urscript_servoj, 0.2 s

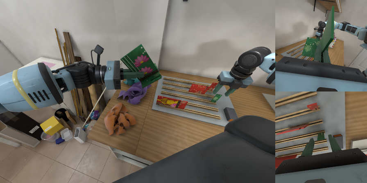R joints 89 95 -68 103 89 -82 45, 383 -577 103, 3 -3 -100, -59 -81 1, 48. L joints 117 19 -98 89 7 34 -100, 473 -142 279, -23 -97 -5, -97 23 0, 3. Torso joints 405. Base. Camera 189 -27 510, 64 -23 -73, -34 -94 0
servoj([1.5500, 1.6510, -1.1943, 1.7916, 1.5476, -1.4268, 0.7830]) # right
rq_move(143) # right
servoj([2.0376, 0.3400, -1.7101, 1.5572, 0.1220, 0.5892, -1.7470]) # left
rq_move(248) # left
set_torso([0.405])
set_base([0.000, 0.000, 0.0000])

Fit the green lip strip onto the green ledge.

servoj([1.5191, 1.6441, -1.2192, 1.7854, 1.5353, -1.3716, 0.7850]) # right
rq_move(254) # left
set_base([0.000, 0.000, 0.0001])
